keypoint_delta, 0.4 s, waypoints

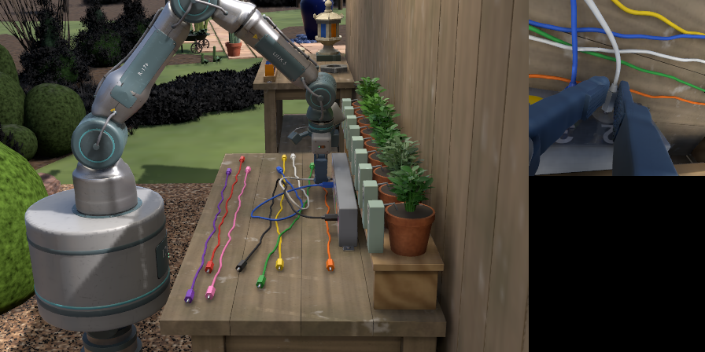R 133 566 1690, 1 97 22, 5 -22 97, 12. Base. Camera 610, -1 31 95, 100 3 0

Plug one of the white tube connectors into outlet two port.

R517499498503497513501502490 B500500500
